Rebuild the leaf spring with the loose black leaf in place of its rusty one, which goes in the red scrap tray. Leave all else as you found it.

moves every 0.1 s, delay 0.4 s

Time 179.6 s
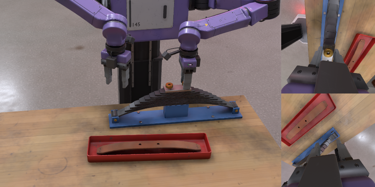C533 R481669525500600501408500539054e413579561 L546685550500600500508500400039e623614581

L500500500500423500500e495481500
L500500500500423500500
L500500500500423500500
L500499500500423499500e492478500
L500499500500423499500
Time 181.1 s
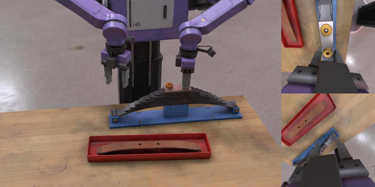C533 R481669525500600501408500539054e413579561 L547685550500600500500500600039e613589582

L500499500500423500500e472473506
L500499500500424500500
L500500500500424500500e466474508
L500500500500423500500
L500500500500423500500e461478510
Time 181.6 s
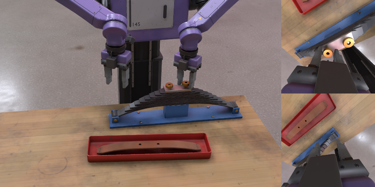C533 R481669525500600501408500539054e413579561 L547685550500600500411500545039e603578583

L500499500500423500500
L500499500500423499500e460483511
L500499500500424499500
L500500500500424499500
L500500500499424500500e462491511
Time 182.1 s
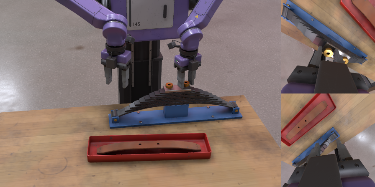C533 R481669525500600501408500539054e413579561 L547685550500600501420500440039e588567586

L500500500499423500500
L500500500499427500500
L501500500500448500500
L500499500500472500500
hold
